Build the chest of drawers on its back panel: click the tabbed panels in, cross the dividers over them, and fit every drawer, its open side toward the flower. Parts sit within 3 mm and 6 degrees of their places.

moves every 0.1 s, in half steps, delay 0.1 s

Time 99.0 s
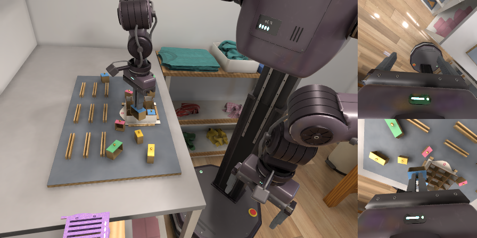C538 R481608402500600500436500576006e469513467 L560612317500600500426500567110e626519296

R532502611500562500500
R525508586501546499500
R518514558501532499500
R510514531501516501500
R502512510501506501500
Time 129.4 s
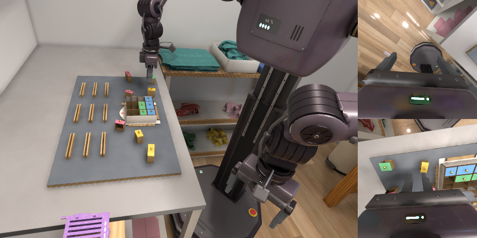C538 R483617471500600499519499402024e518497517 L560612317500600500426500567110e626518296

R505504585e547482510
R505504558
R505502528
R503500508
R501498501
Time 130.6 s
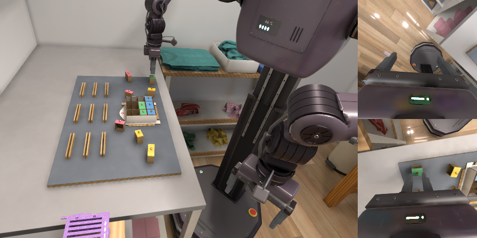C538 R484620488501600500516500401024e523495518 L560612317500600500426500567110e626519296

R503522500501500501476
R503514500
R504504498499500501500
hold
hold
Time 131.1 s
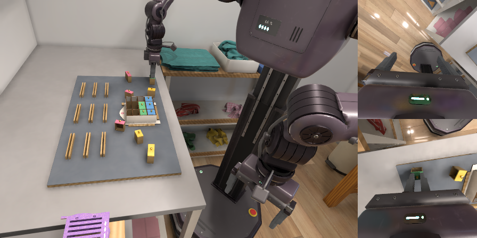C538 R484624488500600500516500401006e522496518 L560612317500600500426500567110e626519296

hold
hold
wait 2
R501476501
R501450501
R503430500
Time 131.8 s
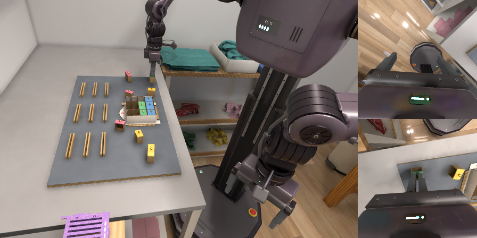C538 R484619488500600500516500401006e525493518 L559612317500600500426500567110e626519296

R504424498500498500500e543472500
R502448494500490500500
R501480487500476500500
R497496473500454500500
R495498461500434500500
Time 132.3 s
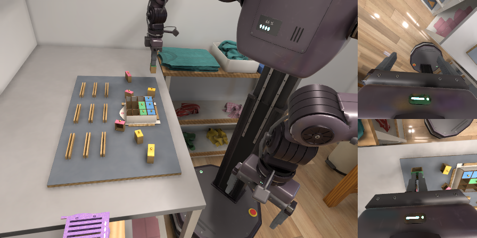C538 R484607486500600500530500405006e531488518 L560612317500600500426500567110e626519296

R497500452500418500500e461502492
R497500446500406500500e458508493
R495498445500402500500
R498498445500402500500
R498498445500402500500
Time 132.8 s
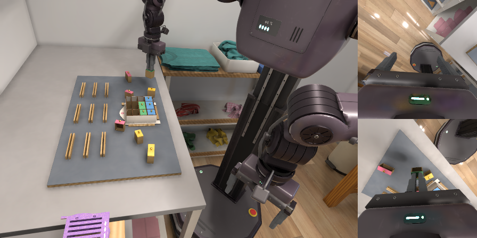C538 R482608470500600500595500469006e517489514 L560612317500600500426500567110e626519296

R495498445500402500500e452518487
R495498445499402501500e454524483
R495498445499400501500e454520483
R498500445500400500500e451526480
R497498444500402500500e450530477
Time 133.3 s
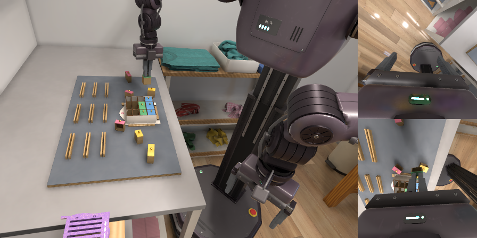C538 R480607456500600500585500552006e507493511 L560612317500600500426500567110e626519296

R495498445500402500500e452532473
R495498445499402501500e456530474
R497500446499406501500e457534473
R497502452500414500500
R498508463500432500500
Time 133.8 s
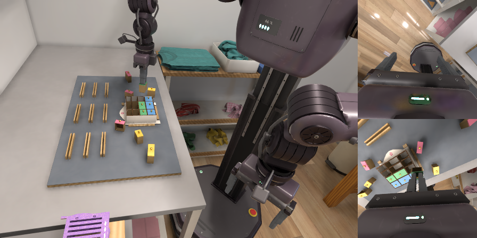C538 R478608440500600500509500600006e494501504 L560612317500600500426500567110e626519296

R498512475500452500500
R502512486499474501500
R504512496499490501500
R503506500
hold
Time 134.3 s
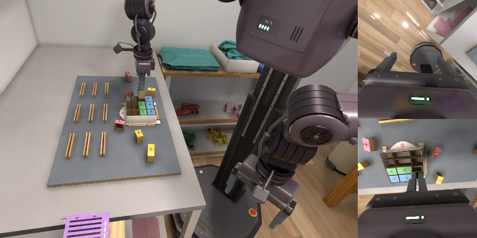C538 R478611435500600500477500597006e489506500 L560612317500600500426500567110e626519296

hold
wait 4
R503502503
R503504503500498500500
R503504503
R503506500
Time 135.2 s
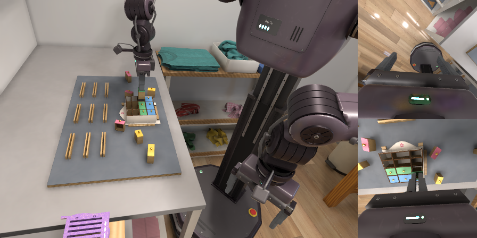C538 R478612436500600500477500597006e489506500 L560612317500600500426500567110e626519296

R503518500
R501528501
R501520501
hold
hold
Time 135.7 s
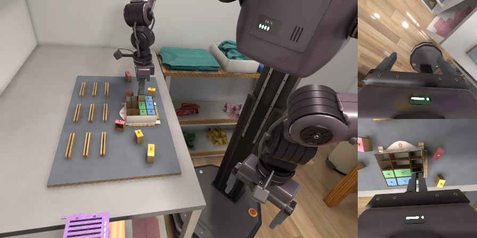C538 R478617436500600500477500597006e487508498 L560612317500600500426500567110e626519296

hold
R503514500
R503528500
R503532500
R503532500500500500510
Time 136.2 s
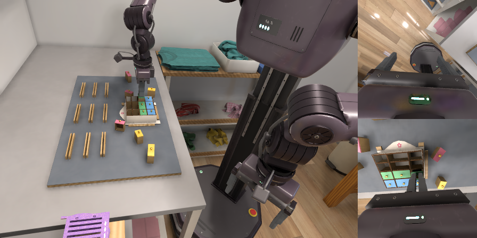C538 R478620436500600500476500597006e486509497 L560612317500600500426500567110e626519296

R506532500500500500507
R506530500
R506530500
hold
R507530498500500500500
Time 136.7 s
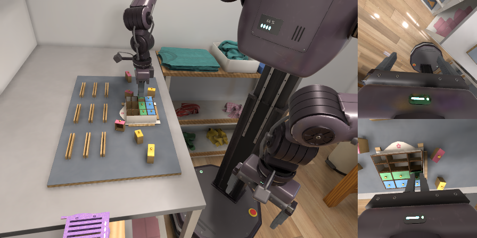C538 R477620436500600500477500597012e486509497 L560612317500600500426500567110e625519297

hold
hold
hold
R505516497500500500488
R505502497
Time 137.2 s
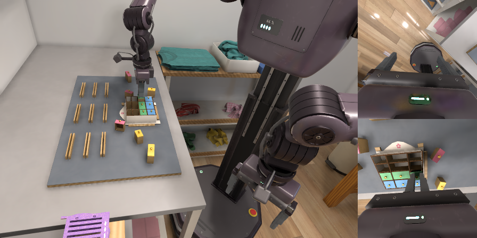C538 R477620436501600500477500597010e486509497 L560612317500600500426500567110e626519296

R506500500
hold
hold
hold
R506494500
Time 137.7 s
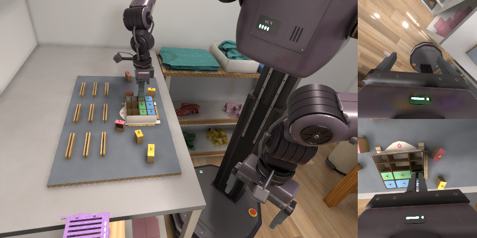C538 R478619436500600500477500597006e486509497 L560612317500600500426500567110e626519296

R504488498
R501484499
R501482501
hold
R503494500
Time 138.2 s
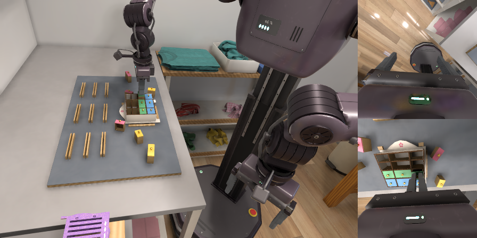C538 R478617436500600501477500597006e487508498 L560612317500600500426500567110e626519296

hold
hold
hold
R503498500497500500500
R503500500494500500500
R504502501490500499500
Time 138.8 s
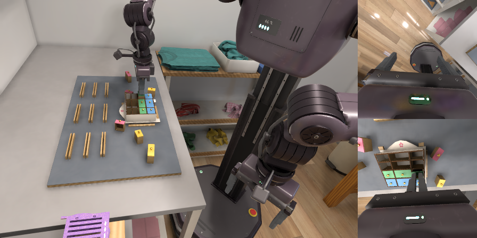C538 R478616435500600499477501597006e487507499 L560612317500600500426500567110e626519296

R504502501489500498500
R503502500493500499500
R503500500494500500500
hold
R503498500
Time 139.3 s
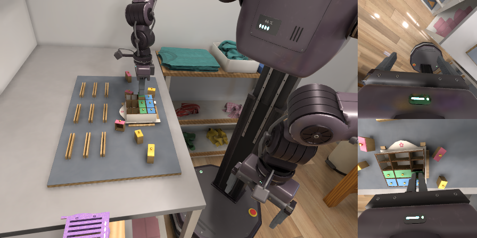C538 R478617435501600492477508597006e489505500 L560612317500600500426500567110e626519296

hold
hold
hold
R501498501499502499500
R501500501497502497500
R503502500
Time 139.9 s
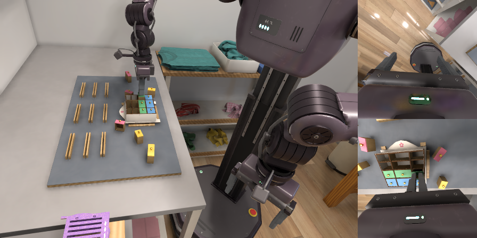C538 R478618435502600491478509597006e490504501 L560612317500600500426500567110e626519296

R504502501
R504504501
R503504500
R501504499
hold
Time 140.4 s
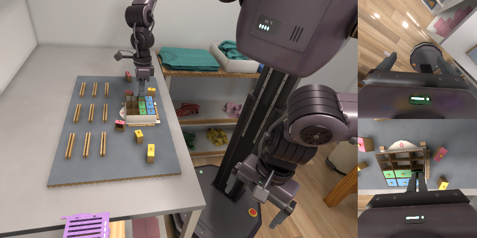C538 R478619436502600491478509597006e489505500 L560612317500600500426500567110e626519296

R503502500
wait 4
R503500500501500501500
R503500500503500503500
R504500498506500502500
R504500498510500504500
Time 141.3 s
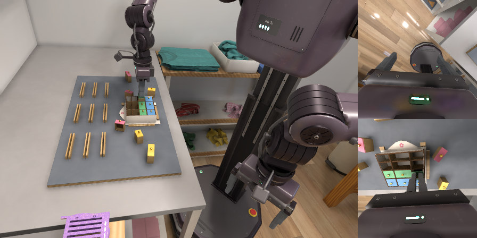C538 R478619436502600492478508597006e489506500 L560612317500600500426500567110e626519296

R503500497509498502500
R504500496507498501500
hold
hold
hold
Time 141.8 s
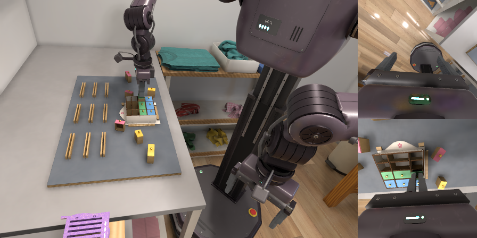C538 R478619435500600500477500597006e486509497 L559612317500600500426500567110e626519296

R505502497
hold
R505506497
R505512497
R505516497
R501498499500500500500
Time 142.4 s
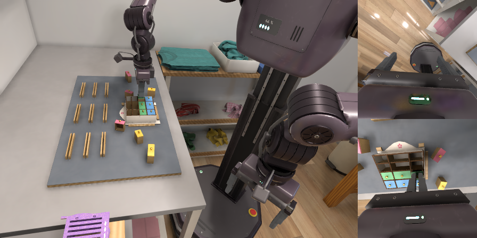C538 R478619435499600500477500597006e486509497 L560612317500600500426500567110e626519296

hold
R501500501
hold
hold
hold
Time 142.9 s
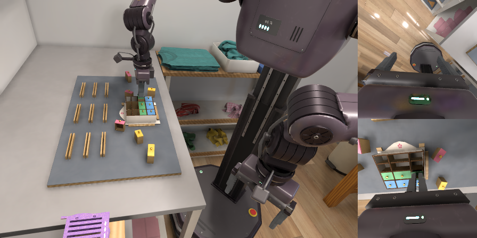C538 R478619435499600500477500597006e486509497 L560612317500600500426500567110e626519296

hold
R503502503
R503506505
R504508504499500499500
R506506502
R504504504
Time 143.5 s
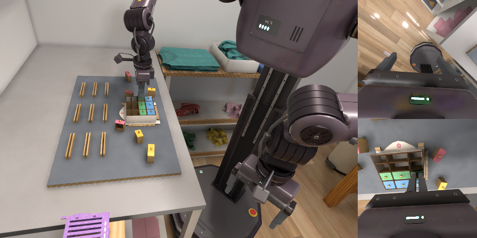C538 R478621436500600499477500597006e486509497 L560612317500600500426500567110e626519296

R500504503
R497504500
R497502497
R500500497
R504500498
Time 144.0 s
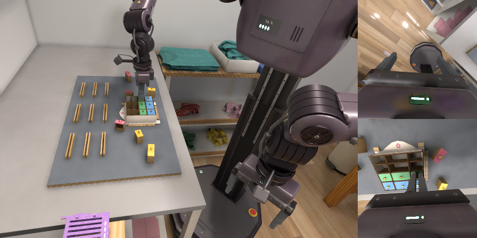C538 R478622436500600500477500597006e486510497 L560612317500600500426500567110e626519296

R506500500
R506500502
hold
R501498501
hold
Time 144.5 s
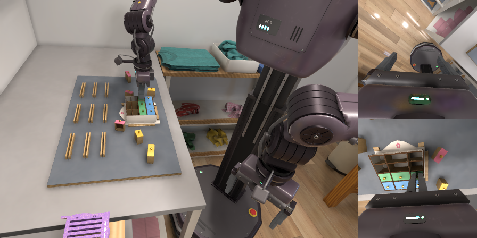C538 R478622436500600499477501597006e486509497 L560612317500600500426500567110e626519296

hold
hold
R501506499
R501514499501500501510
R501508501501500501507
R501504501
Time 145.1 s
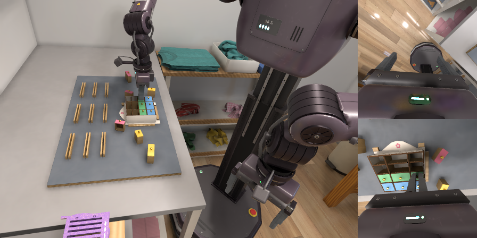C538 R478623436499600500477500597006e485510496 L560612317500600500426500567110e626519296

hold
hold
hold
hold
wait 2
R500488500
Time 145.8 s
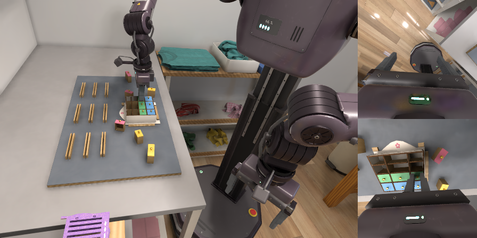C538 R478623436500600500477500597014e485510496 L560612317500600500426500567110e626519296

R501474499500502500500
R503466487500510500500
R507468468500524500511
R510480437500546500500
R514492408500566500500
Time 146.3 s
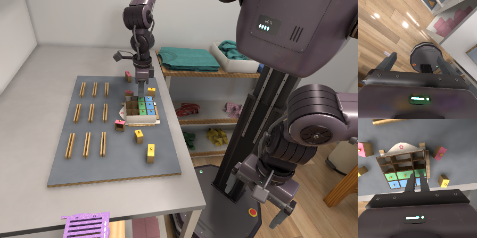C538 R478617432500600500486500599013e485510496 L560612317500600500426500567110e626519296

R513498389500580500500
R515500380500590500500
R518502377500594500500e460562382
R518504380500592500500e464532372
R515502401501574501500e472506390
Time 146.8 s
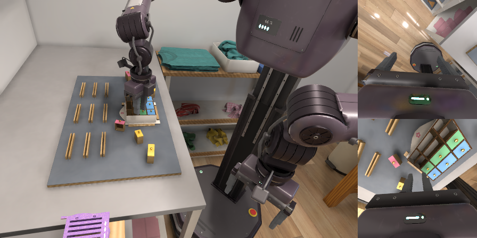C538 R481617402501600500559500581024e473528472 L559612317500600500426500567110e626519296

R511502430501554501500e483494413
R508502461500534500500e491492450
R503500484499514499500e496494478
Re498496493
hold
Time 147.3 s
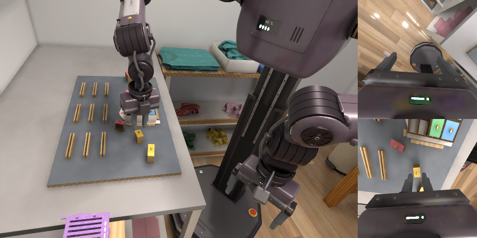C538 R484618384501600501588499547024e469527453 L560612317500600500426500567110e626519296

R501500501500500500500
R501500501
hold
hold
hold
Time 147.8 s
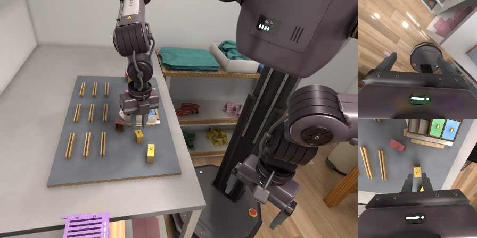C538 R483618384501600500588499547024e469527453 L560612317500600500426500567110e626519296

hold
hold
R502500504
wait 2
R501498501
hold
R501504501
R501514501499502501500
R503522500
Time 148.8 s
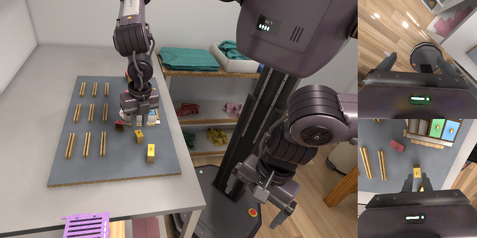C538 R483619385501600500589499546024e469528453 L560612317500600500426500567110e626519296

R503524500
R501518501500500500476
R501508501
R503502500
hold
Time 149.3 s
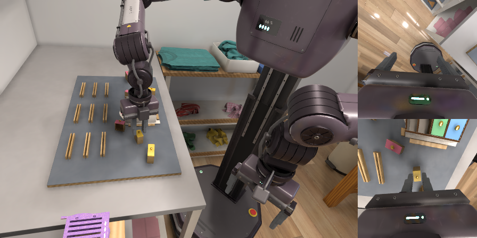C538 R483624385500600500589500546024e469530453 L560612317500600500426500567110e626519296

hold
hold
hold
hold
hold
R501474501
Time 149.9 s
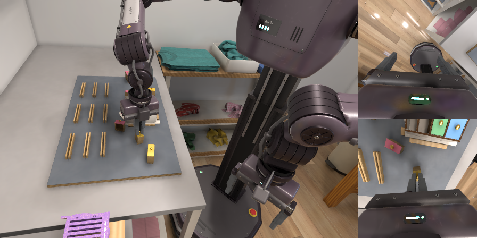C538 R484624385500600500589500546006e469530452 L560612317500600500426500567110e626519296

R500450500e493470496
R500430500e488446495
R500424503500498500500e490440496
R502450507500490500500e494452495
R501480511503476500500e496466496
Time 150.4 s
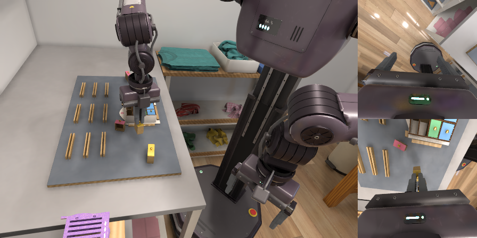C538 R483610384500600500589500546006e467519453 L560612317500600500426500567110e626519296

R497494516500454500500e499472501
R494498522500434500500
R493500529500418500500
R495500533500406500500
R494498534500402500500
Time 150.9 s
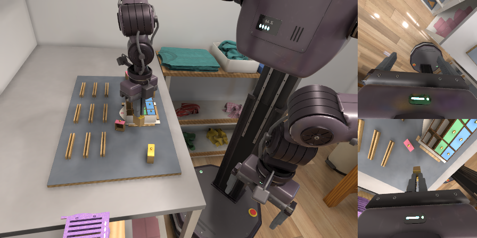C538 R482608389500600500555499584006e467513457 L560612317500600500426500567110e626519296

R494498534500400500500
R492500533500400500500e505490528
R493500532500400500500e505488528
R493498532499402499500e508492531
R494498534500402500500
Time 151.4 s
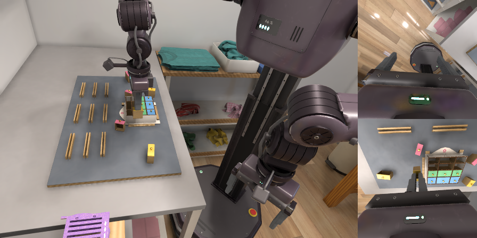C538 R480608399500600500463500593006e469511466 L560612317500600500426500567110e626519296

R494498534500400500500
R494498534500400500500
R493500532500404500500
R495502530500408500500
R496506526500424500500
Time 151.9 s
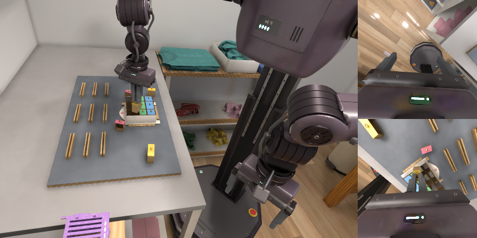C538 R477608409500600500401500515006e473511477 L560612317500600500426500567110e626519296

R497510519500444500500
R499512510500466500500
R502512504500484500500
R501508501
R501504501
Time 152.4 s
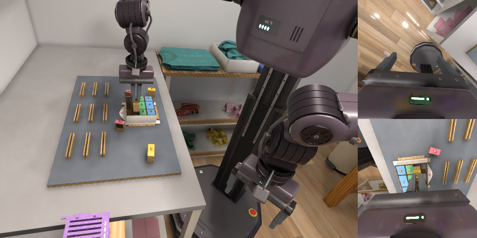C538 R476611412500600500402500478006e474512479 L560612317500600500426500567110e626519296

hold
R504498501499500501500
hold
R501498501
hold
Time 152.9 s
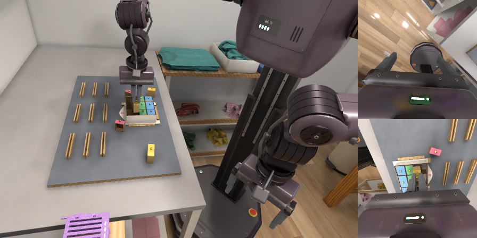C538 R476612412500600500403500477006e474512479 L560612317500600500426500567110e626519296

hold
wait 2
R503500500
R501502499
R501504499
R503506500
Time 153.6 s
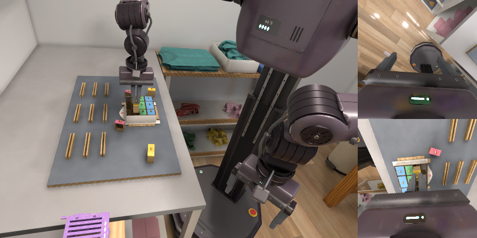C538 R476612412500600500403500477006e474512479 L560612317500600500426500567110e626519296

R501518501
R501528501
R504518501
R503504500
hold
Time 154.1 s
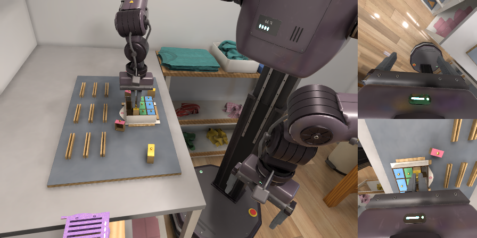C538 R476617412500600500403500477006e473513477 L560612317500600500426500567110e626519296

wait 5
R501498499
hold
hold
hold
R503514503
R503528503
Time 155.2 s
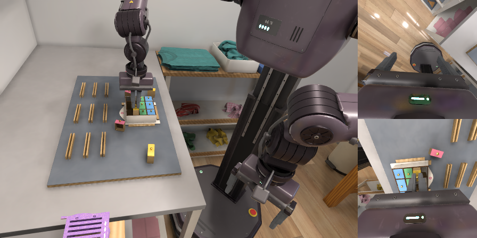C538 R476617411500600500403500478006e473513477 L560612317500600500426500567110e626519296

R503532503500498500500
R503526500500498500510
R503514500500500500507
R501502501
hold
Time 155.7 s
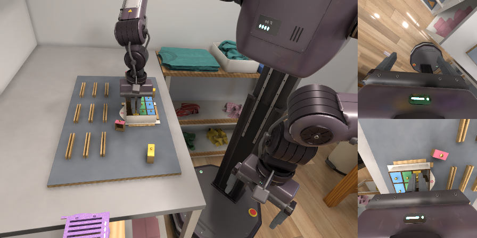C538 R476623412500600500403500477006e472515475 L560612317500600500426500567110e626519296

hold
hold
hold
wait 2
R504486501
R504472501500502500500
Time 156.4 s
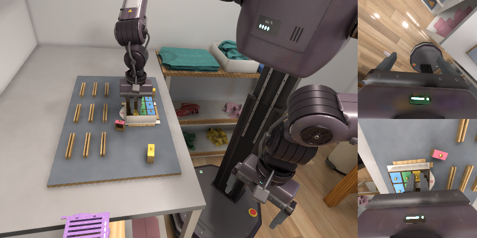C538 R476623412500600500403500477013e472515475 L560612317500600500426500567110e626519296

R507466493500510500500
R513468479500524500511e490486481
R522478458500546500500e483494456
R528492439500566500500e478502432
R535500424500582500500e476508415
